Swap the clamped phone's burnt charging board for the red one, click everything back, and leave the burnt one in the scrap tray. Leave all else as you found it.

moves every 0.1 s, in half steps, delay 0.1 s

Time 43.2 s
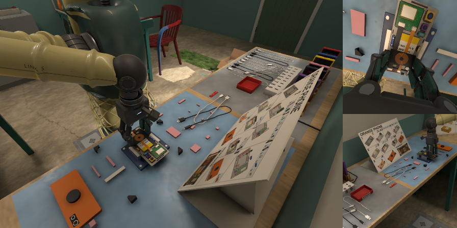C542 R469607345493599507428500430058e356523332

R502486499
R499482490
R495482472e489508500
R490488446e484516497
R486498422e482522496
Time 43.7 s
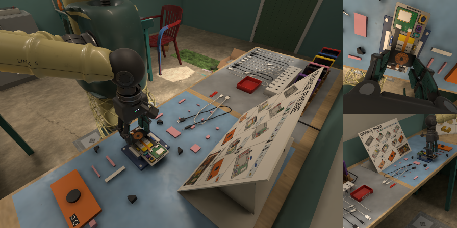C542 R468603343493599507428500430058e355523332

R483506409
R483512402
R483520404
R483530409e497526491
R486534424e500526489
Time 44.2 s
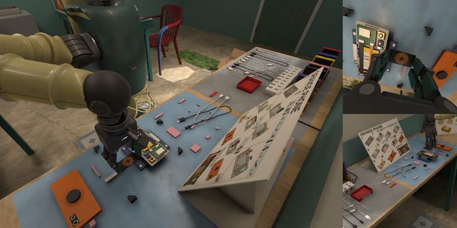C542 R464605318493599508428501430058e351529331

R491538450e503520490
R495532474
R499522492
R502512499
R501508502
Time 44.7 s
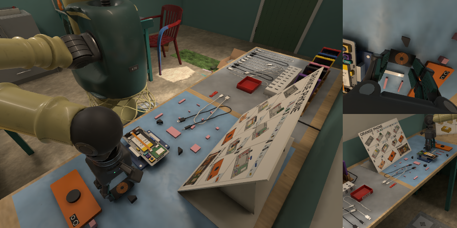C542 R462614306493599508428500430058e351534329

R501504502
hold
hold
R501500502500500500510
R501500502500500500509
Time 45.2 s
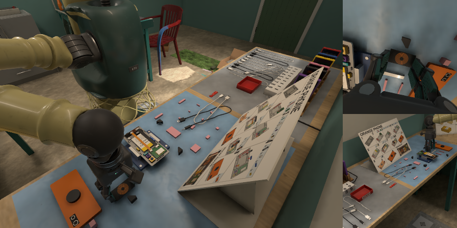C542 R462615306493599507428500430058e351534329

hold
hold
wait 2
R500492500
R501484502
R502472512
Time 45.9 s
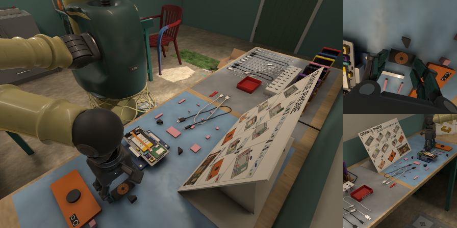C542 R462614306493599508428500430068e351534329

R505466528497500497460
R513464550494500494460e486490509
R516466571491500493460e486490509
R519472584491500493472e489484510
R521478590490500491500e493482511
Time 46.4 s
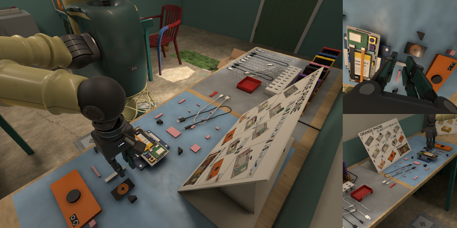C542 R465606318498600502428500430020e348531331

R522484592490500491500e497482510
R520488593492500490500
R520490586492500490500
R519494578493498492500
R515498561495498493500
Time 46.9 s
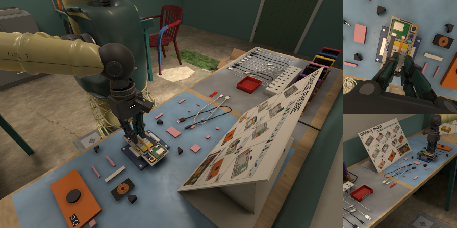C542 R470602343506600492428499430016e348525334

R509502539499500496500e508496499
R505502520499500498500
hold
hold
R500500500
hold
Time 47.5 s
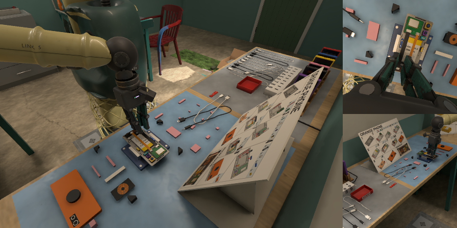C542 R472602350509599490429500430016e351522335

hold
R501508502
R503516503
R503518501
R500516500
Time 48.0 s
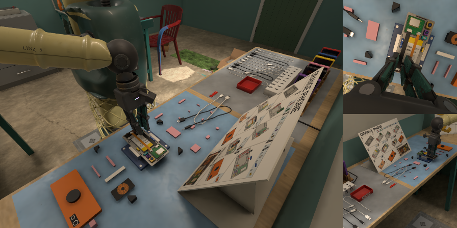C542 R472604350509599491429500430016e351522334

R500512500
R500508500
hold
R501502502
hold
hold
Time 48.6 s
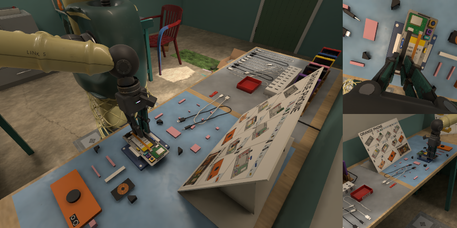C542 R472607350509599490429500430016e352523334

R501502502500500500484
hold
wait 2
R501500502
R501496502
R501492502
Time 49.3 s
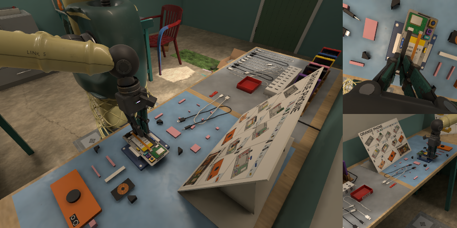C542 R472607350509599490429499430011e352523334

R501488502
R501486502
R502486499
R502482506
R502476516e501494502
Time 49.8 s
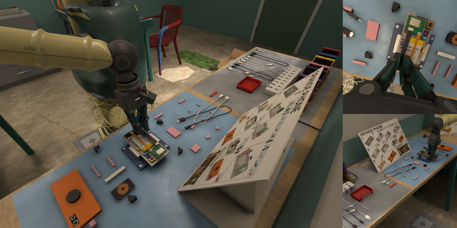C542 R472604350509599491429500430011e351522334

R504484535
R507504555
R510526564
R509540562
R506546547502500499500e533502491
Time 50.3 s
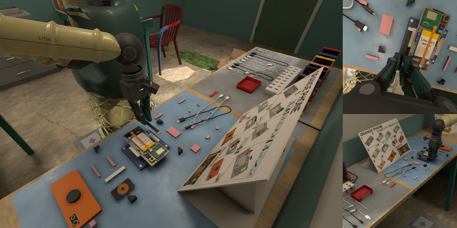C542 R474605363509599490429499430011e356517335

R503544527e521512488
R501532510
R501520504
R501512502
R500508500
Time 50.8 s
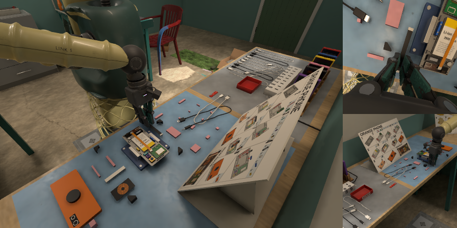C542 R474614368509599491429500430011e362518333

R500506500
hold
hold
hold
R500500500500500500510
R500500500500500500505
